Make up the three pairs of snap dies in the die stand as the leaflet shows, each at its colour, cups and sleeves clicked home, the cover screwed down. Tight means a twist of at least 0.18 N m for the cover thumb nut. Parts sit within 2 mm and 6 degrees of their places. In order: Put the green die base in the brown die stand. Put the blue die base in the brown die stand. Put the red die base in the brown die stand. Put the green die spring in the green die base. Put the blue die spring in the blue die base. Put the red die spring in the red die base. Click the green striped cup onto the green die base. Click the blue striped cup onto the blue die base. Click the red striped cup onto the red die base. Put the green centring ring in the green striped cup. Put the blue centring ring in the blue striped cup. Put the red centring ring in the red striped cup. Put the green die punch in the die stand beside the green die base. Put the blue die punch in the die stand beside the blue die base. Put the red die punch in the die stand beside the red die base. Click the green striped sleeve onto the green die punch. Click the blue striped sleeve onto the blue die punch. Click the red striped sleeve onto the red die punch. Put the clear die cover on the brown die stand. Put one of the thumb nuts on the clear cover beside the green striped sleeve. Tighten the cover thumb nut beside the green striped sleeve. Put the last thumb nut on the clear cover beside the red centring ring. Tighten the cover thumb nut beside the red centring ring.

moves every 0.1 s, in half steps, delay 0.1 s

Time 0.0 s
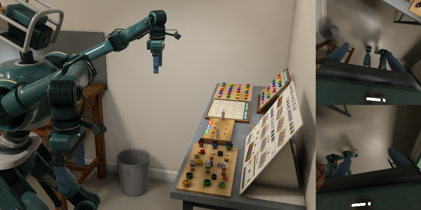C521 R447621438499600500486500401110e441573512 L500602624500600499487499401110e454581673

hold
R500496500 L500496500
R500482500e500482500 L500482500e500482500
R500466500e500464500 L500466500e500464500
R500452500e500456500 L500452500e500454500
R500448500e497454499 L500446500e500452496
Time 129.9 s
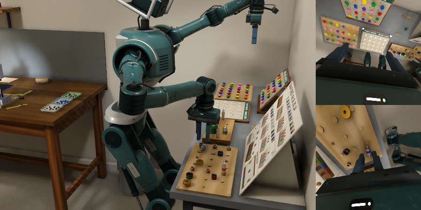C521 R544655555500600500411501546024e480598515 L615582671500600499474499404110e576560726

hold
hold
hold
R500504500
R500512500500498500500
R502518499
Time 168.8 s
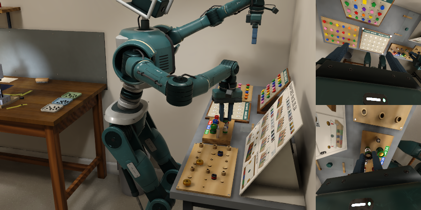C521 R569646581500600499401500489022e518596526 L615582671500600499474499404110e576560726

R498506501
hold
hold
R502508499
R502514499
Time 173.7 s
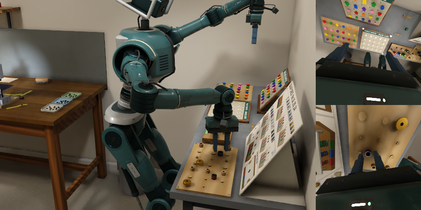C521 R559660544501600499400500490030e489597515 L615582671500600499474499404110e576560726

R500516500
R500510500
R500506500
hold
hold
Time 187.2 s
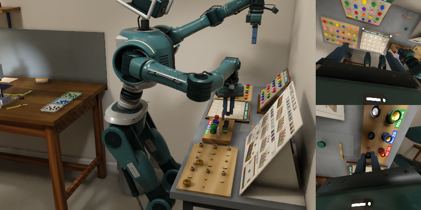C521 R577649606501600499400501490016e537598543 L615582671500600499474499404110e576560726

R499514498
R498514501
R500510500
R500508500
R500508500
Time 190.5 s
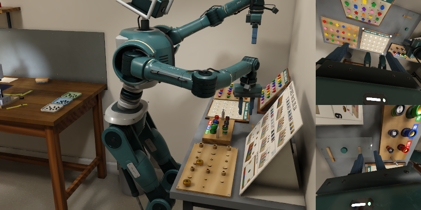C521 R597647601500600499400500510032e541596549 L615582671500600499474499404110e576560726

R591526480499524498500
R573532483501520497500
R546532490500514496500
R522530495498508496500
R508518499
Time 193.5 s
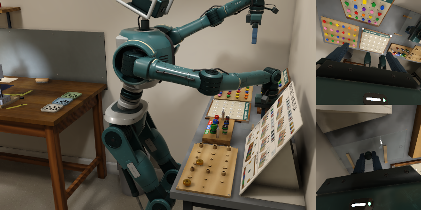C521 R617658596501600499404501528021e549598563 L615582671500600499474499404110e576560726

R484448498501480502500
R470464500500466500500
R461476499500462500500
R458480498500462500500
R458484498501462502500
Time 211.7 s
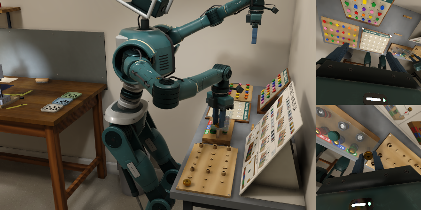C521 R561647573501600499546499411026e507595520 L615582671500600499474499404110e576560726

R500500500500604500500
R500500500500604500493
R500500500500604500500
R500500500500604500500
R500500500500604500500
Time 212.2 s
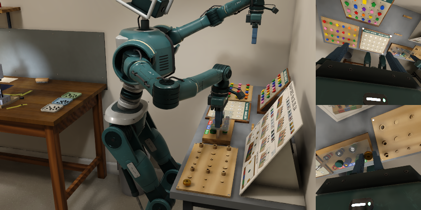C521 R561648573501600499455500411025e507596520 L615581671500600499474499404110e576560726

R500500500500604500500
R500500500500606500500
R500500500500604500500e500498500
R501500502500604500500
R501500502500604500500
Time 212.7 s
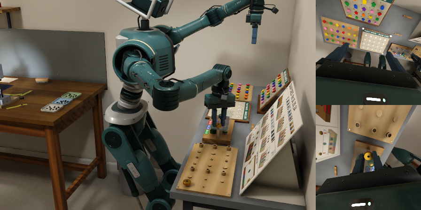C521 R561648573501600499401501487025e507597520 L615581671500600499474499404110e576560726

R501500502500604500500
R501500502500604500500
R501500502500604500500
R501500502500604500500
R501500502500604500500
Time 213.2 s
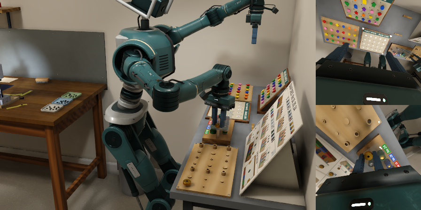C521 R561648573500600499434501575025e507598521 L615582671500600499474499404110e576560726

R503500501500604500500e499498498
R503500501500604500500
R502500499499604498500
R502500499499604498500
R502500499500604500500
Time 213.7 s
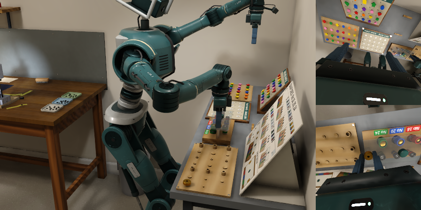C521 R561648573501600499525500597025e507599521 L615581671500600499474499404110e576560726

R502500499500604500500
R502500499500604500500
R502500499498604501500
R502500499498604501500e503500501
R502500499500606500500
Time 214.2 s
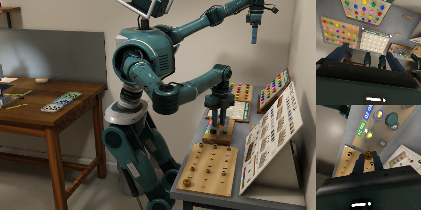C521 R561648573500600499594500534025e507600521 L615581671500600499474499404110e576560726

R502500499500606500500
R500500500498596501500
R500500500500560500500
R500500500500522500500
hold
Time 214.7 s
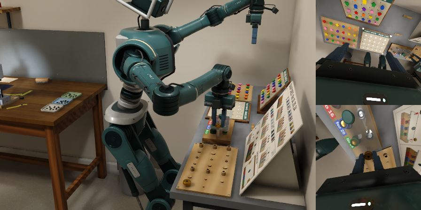C521 R561648573501600499588499452025e507601521 L615582671500600499474499404110e576560726

hold
R500500500500456500515
R500500500500414500506
R500500500500398500500e498490496
R500500500500396500500
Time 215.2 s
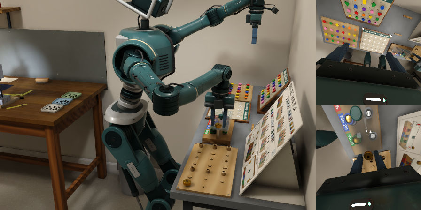C521 R561648573501600499598499480035e507601521 L615582671500600499474499404110e576560726

R500500500500396500500
R500500500500396500500
R500500500500396500500
R500500500500396500500
R500500500500396500500e499492498
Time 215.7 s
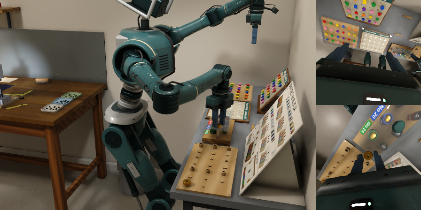C521 R561648573501600499572500569031e507600521 L615582671500600499474499404110e576560726

R500500500500396500500
R500500500500396500500
R500500500500396500500
R500500500500396500500
R499500498500396500500
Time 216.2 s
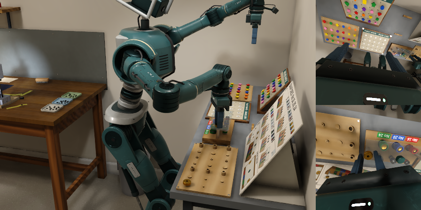C521 R561648573501600499492501600031e507598521 L615582671500600499474499404110e576560726

R499500498500396500500e499488498
R500500500500396500500
R501500502500396500500
R500500500501396502500
R500500500500396500500
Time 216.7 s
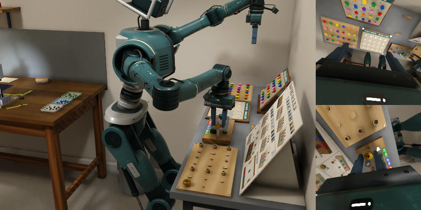C521 R561648573501600499409501541031e507597520 L615582671500600499474499404110e576560726

R500500500500396500500
R500500500500396500500
R500500500500396500500
R500500500500396500500e499490498
R500500500500396500500
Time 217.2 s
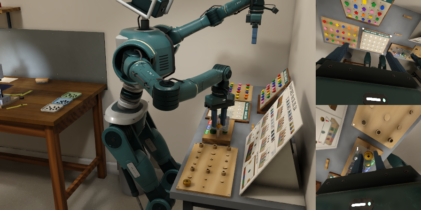C521 R561648573501600499415500447031e507597520 L615582671500600499474499404110e576560726

R500500500500396500500
R500500500500396500500
R500500500500396500500
R500500500500398500500
R500500500500398500500
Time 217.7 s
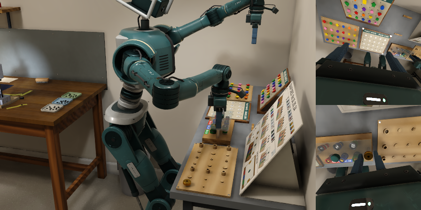C521 R561648573501600499497499400031e507595520 L615582671500600499474499404110e576560726

R500500500498410501493
R500500500498482501500e502492499
R500500500500560500493
R500500500500598500500
R500500500500604500493
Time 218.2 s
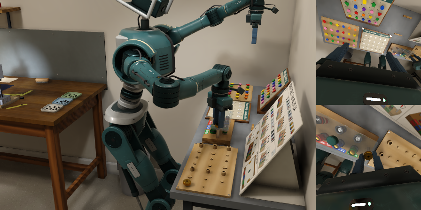C521 R561648573501600499531499405025e507595520 L615581671500600499474499404110e576560726

R500500500500604500500
R500500500500604500500
R500500500500604500500
R500500500500604500500
R500500500500604500500e500498500
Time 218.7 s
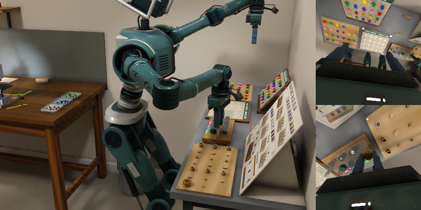C521 R561648573500600499438500421025e507596520 L615582671500600499474499404110e576560726

R500500500500604500500
R500500500500606500500
R500500500500604500500
R500500500500604500500
R500500500500604500500
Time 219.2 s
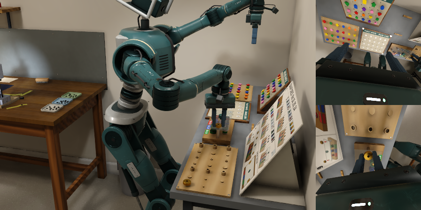C521 R561648573500600499400500507025e507597520 L615582671500600499474499404110e576560726

R500500500500604500500
R500500500498604501500e502496499
R500500500498604501500
R500500500500604500500
R500500500499604498500
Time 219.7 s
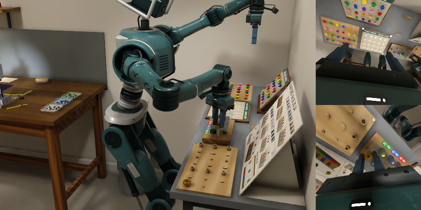C521 R561648573500600499450501587025e507597520 L615582671500600499474499404110e576560726

R500500500499604498500
R500500500500604500500
R500500500500604500500
R500500500500604500500
R500500500500606500500
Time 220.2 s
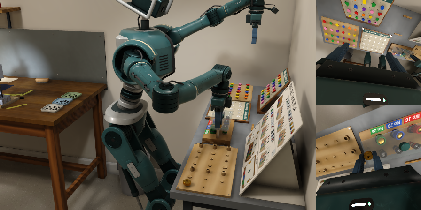C521 R561648573501600499544500590025e507599521 L615581671500600499474499404110e576560726

R500500500500604500500
R500500500500604500500e503498503
R500500500500604500500
R500500500500604500500
R500500500500604500500
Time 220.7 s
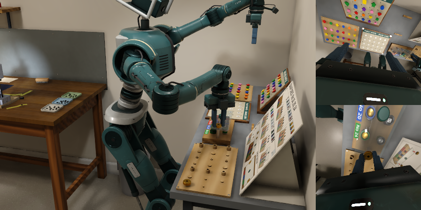C521 R561648573501600499599499514025e507600521 L615581671500600499474499404110e576560726

R500500500500596500500
R500500500500562500500
hold
hold
hold
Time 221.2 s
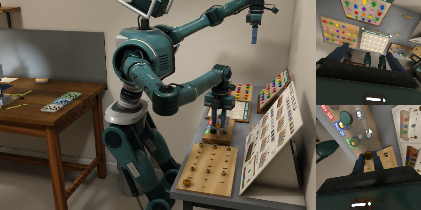C521 R561648573501600499586499450025e507601521 L615582671500600499474499404110e576560726

R500500500500456500515
R500500500500412500506
R500500500500398500500e502490499
R500500500500398500500
R500500500500396500500
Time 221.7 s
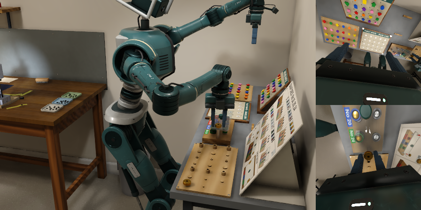C521 R561648573501600499600499498031e507600521 L615582671500600499474499404110e576560726

R500500500500394500500
R500500500500396500500
R500500500500396500500
R500500500500396500500e503490501
R500500500500396500500
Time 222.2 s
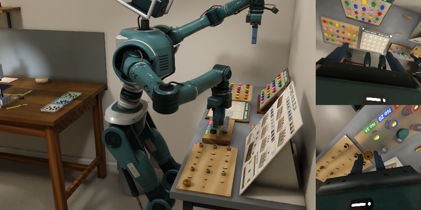C521 R561648573501600499557500582031e507600521 L615582671500600499474499404110e576560726

R500498500500396500500
R500500500500396500500
R500500500500396500500
R500500500500396500500
R500500500500396500500
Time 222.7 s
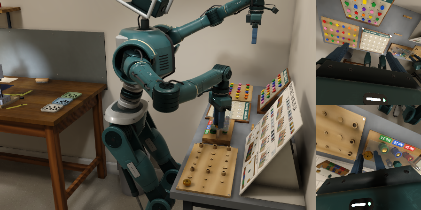C521 R561648573501600499464501593031e507598521 L615582671500600499474499404110e576560726

R500500500500396500500e499492498
R500500500500396500500
R500500500500396500500
R500500500500398500500
R500500500500396500500
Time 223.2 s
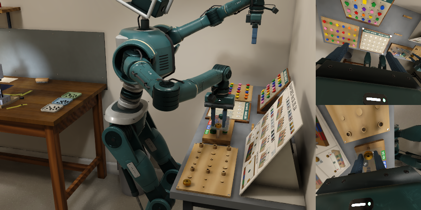C521 R561648573501600499405501531031e507597520 L615582671500600499474499404110e576560726

R500500500500396500500
R499500498500396500500e503488501
R499500498500396500500
R500500500500396500500
R501500502500396500500
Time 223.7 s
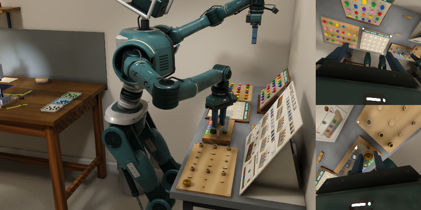C521 R561648573501600499427500432031e507595520 L615582671500600499474499404110e576560726

R500500500500396500500
R500500500498396501500
R500500500498396501500
R500500500500396500500
R500500500501410502493e499492498
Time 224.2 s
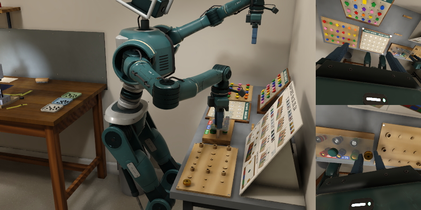C521 R561648573501600499516499401031e507595520 L615581671500600499474499404110e576560726

R500500500500482500500
R500500500500560500493
R500500500500598500493
R500500500500606500500
R500500500500604500493
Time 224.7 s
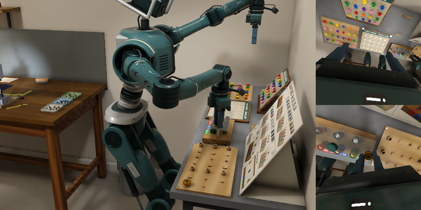C521 R561648573501600499512499401025e507595520 L615582671500600499474499404110e576560726

R500500500500604500500
R500500500500604500500e500500500
R500500500500604500500
R500500500500604500500
R500500500500604500500
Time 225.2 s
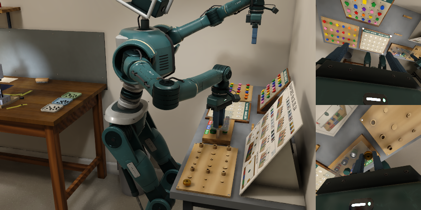C521 R561648573501600499424500435025e507596520 L615582671500600499474499404110e576560726

R500500500500606500500
R500500500500604500500
R500500500500604500500e500500500
R500500500500604500500
R500500500500604500500
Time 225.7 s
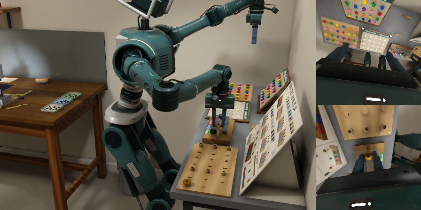C521 R561648573501600499404501526025e507597520 L615582671500600499474499404110e576560726

R500500500500604500500
R500500500500604500500
R500500500500604500500
R500500500500604500500e503500503
R500500500500604500500
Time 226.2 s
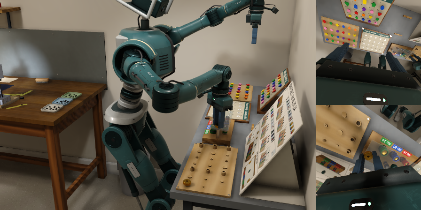C521 R561648573501600499468501595025e507599521 L615582671500600499474499404110e576560726

R500500500500604500500
R500500500500604500500
R500500500500606500500
R500500500500604500500e503500503
R500500500500604500500
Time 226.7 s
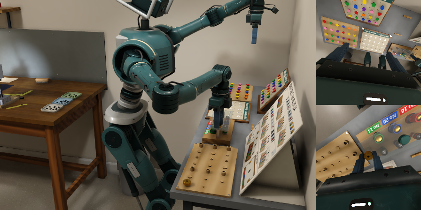C521 R561648573501600499561500580025e507600521 L615582671500600499474499404110e576560726

R500500500500604500500
R500500500500604500500
R500500500500604500500
R500500500500606500500
R500500500500598500500e500502500
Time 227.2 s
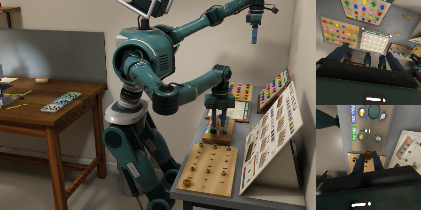C521 R561648573501600499600499495025e507601521 L615582671500600499474499404110e576560726

R500500500500560500500
R500500500500522500500
hold
hold
R500500500500456500514
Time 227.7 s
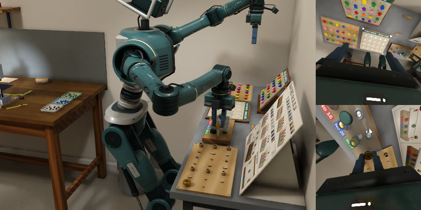C521 R561648573501600499587499450025e507601521 L615582671500600499474499404110e576560726

R500500500500414500506
R500500500500398500500
R500500500500396500500e502488499
R500500500500396500500
R500500500500396500500
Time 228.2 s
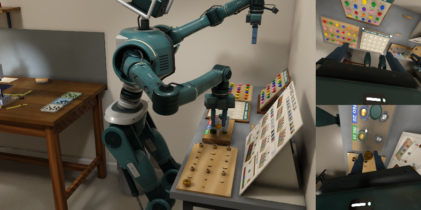C521 R561648573501600499598499518031e507600521 L615582671500600499474499404110e576560726

R500500500500396500500
R500500500500396500500
R500500500500396500500
R500500500500396500500
R500498500500396500500
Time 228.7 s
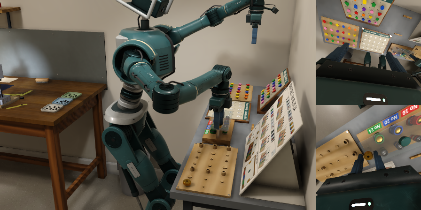C521 R561648573501600499540500592031e507599521 L615582671500600499474499404110e576560726

R500500500500396500500e499492498
R500500500500396500500
R500500500500396500500
R500500500500396500500
R500500500500396500500
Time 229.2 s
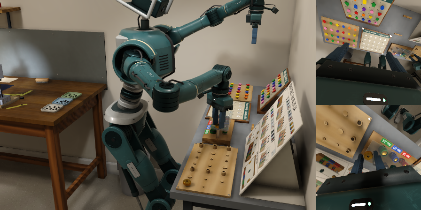C521 R561648573501600499446501584031e507598521 L615581671500600499474499404110e576560726

R500500500500396500500e499490498
R500500500500396500500
R500500500500396500500
R500500500501396502500
R502500499500396500500
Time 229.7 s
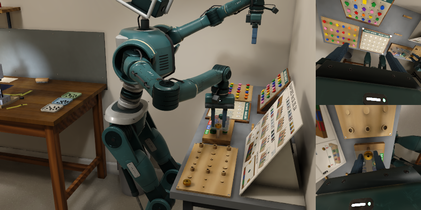C521 R561648573501600499400501503031e507597520 L615582671500600499474499404110e576560726

R502500499500396500500
R500500500500396500500
R500500500500396500500e503492501
R500500500500396500500
R500500500500396500500
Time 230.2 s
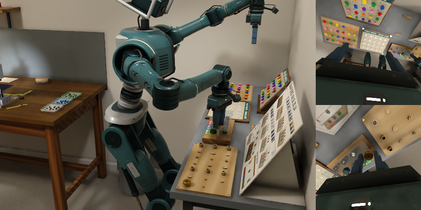C521 R561648573501600499442500419031e507596520 L615582671500600499474499404110e576560726

R498500501500396500500
R500500500500396500500
R500500500500396500500
R500500500500410500493e503492501
R500500500498484501500
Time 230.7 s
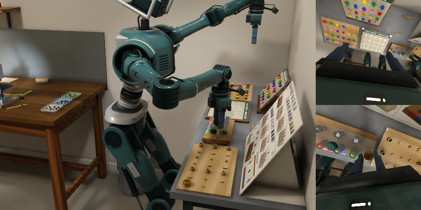C521 R561648573501600500535499406031e507595520 L615582671500600499474499404110e576560726

R499500498498564501493
R500500500500604500500
R500500500500610500500
R500500500500610500493
R500500500500610500500
